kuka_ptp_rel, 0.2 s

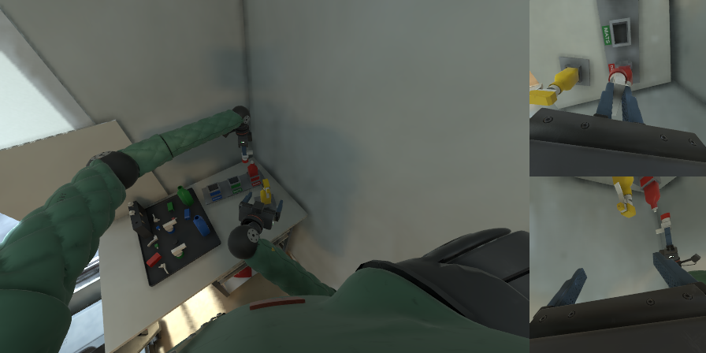R joints -7 13 -44 140 -63 -96 54, 491 -132 348, 77 -52 -36, 56 83 0, 110. L joints 72 9 -84 71 72 -87 -39, 861 -128 277, 0 0 -100, 98 -19 0, 15. Torso joints 945. Base. Camera 138 -24 901, 63 -19 -75, -29 -96 0

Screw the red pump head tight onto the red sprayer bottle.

L: PTP_REL {A1 -0.12, A2 -3.89, A3 -0.08, A4 -6.15, A5 -0.32, A6 1.00, A7 -3.90}
L: GRIP(9.7)
